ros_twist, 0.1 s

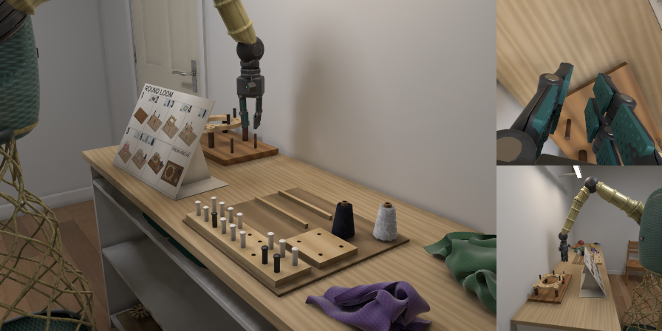R 778 -240 157, 0 0 -100, -66 76 0, 26. Base. Camera -97 -1460 521, 55 77 -33, 81 -58 -1

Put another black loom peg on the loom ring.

twist: {linear: {x: -0.137, y: -0.188, z: -0.019}, angular: {x: -0.02, y: -0.01, z: -0.20}}
gripper: {position: 0.026}
cmd_vel: {linear: {x: 0.000, y: 0.000}, angular: {z: 0.00}}
